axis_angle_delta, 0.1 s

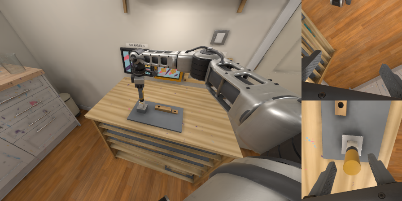R 577 -207 157, 0 0 -100, -91 42 0, 60. L 292 279 292, 0 0 -100, 0 100 0, 110. Base. Head -27 41. Camera 115 -38 516, 68 -34 -65, -45 -89 0

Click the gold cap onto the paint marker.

right position: -0.1 0.0 0.3
left position: 0.0 0.0 0.0
base: 0.0 0.0 0.0
